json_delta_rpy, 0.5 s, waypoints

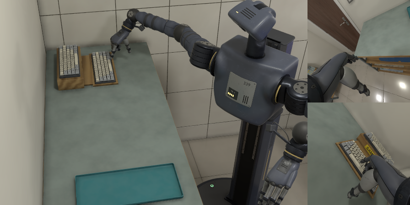R 22 -805 70, 0 0 -100, 98 -19 0, 72, tips 16 -12 123, 15 106 124, 6 43 74, -10 40 66, -21 39 59. L 460 351 223, 0 0 -100, -100 0 0, 96, tips 15 12 123, 21 -106 124, 4 -106 125, -13 -107 122, -28 -104 102. Base. Camera 1396 694 1284, -59 -54 -61, -68 74 1

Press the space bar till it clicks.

{"right": {"position": {"x": 2.2, "y": -0.2, "z": -0.6}, "rotation": {"roll": 0.0, "pitch": 0.0, "yaw": -0.7}, "grip": 0.62, "thumb": {"thumb_x": -0.3, "thumb_y": 7.9, "thumb_z": 1.3}, "index": {"index_x": 0.0, "index_y": -6.2, "index_z": 1.1}, "middle": {"middle_x": 0.0, "middle_y": 0.0, "middle_z": 0.1}, "ring": {"ring_x": 0.0, "ring_y": 0.1, "ring_z": 0.0}, "little": {"little_x": 0.3, "little_y": -0.1, "little_z": -0.1}}}
